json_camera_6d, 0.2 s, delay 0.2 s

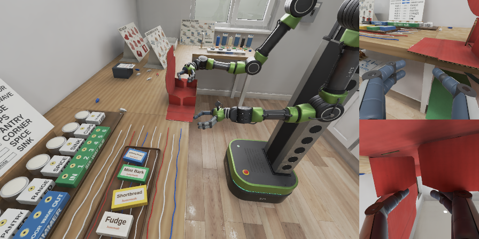R 31 -262 1035, -29 72 -63, 96 17 -24, 41, tips 0 -29 145, 12 28 146, -12 30 146. L 100 8 851, -94 32 -8, -25 -55 80, 54, tips 0 36 146, 12 -35 147, -12 -35 147. Base. Camera 506, 4 -79 -62
{"right": {"position": [0.031, -0.262, 1.035], "rotation": [0.062, 0.669, 0.740, 0.956, 0.173, -0.236], "gripper": 0.041, "thumb": [0.000, -0.029, 0.145], "index": [0.012, 0.028, 0.146], "middle": [-0.012, 0.030, 0.146]}, "left": {"position": [0.100, 0.008, 0.851], "rotation": [-0.213, -0.772, -0.598, -0.250, -0.549, 0.798], "gripper": 0.054, "thumb": [0.000, 0.036, 0.146], "index": [0.012, -0.035, 0.147], "middle": [-0.012, -0.035, 0.147]}, "base": [0.000, 0.000, 0.000]}

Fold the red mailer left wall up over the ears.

{"right": {"position": [0.032, -0.256, 1.039], "rotation": [0.064, 0.673, 0.737, 0.956, 0.170, -0.238], "gripper": 0.043, "thumb": [0.000, -0.031, 0.145], "index": [0.012, 0.030, 0.146], "middle": [-0.012, 0.030, 0.146]}, "left": {"position": [0.082, -0.012, 0.839], "rotation": [-0.185, -0.793, -0.580, -0.226, -0.540, 0.811], "gripper": 0.055, "thumb": [0.000, 0.037, 0.146], "index": [0.012, -0.036, 0.147], "middle": [-0.012, -0.036, 0.147]}, "base": [0.000, 0.000, 0.000]}
